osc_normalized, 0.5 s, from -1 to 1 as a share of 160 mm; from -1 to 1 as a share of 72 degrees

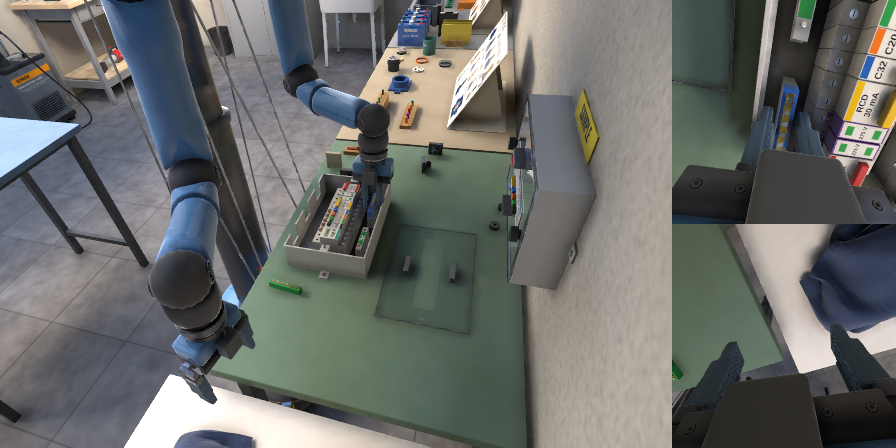R 361 -528 132, 0 0 -100, 0 -100 0, 94. L 383 29 60, 2 -12 -99, -99 -17 0, 24. Base. Camera 719 -727 738, -38 64 -67, 89 45 -8

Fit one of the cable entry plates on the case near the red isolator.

[0.000, 0.000, 0.000, 0.000, 0.000, 0.000, -1.00, 0.008, 0.032, 0.352, -0.001, 0.003, 0.017, 0.48, 0.000, 0.000, 0.000]
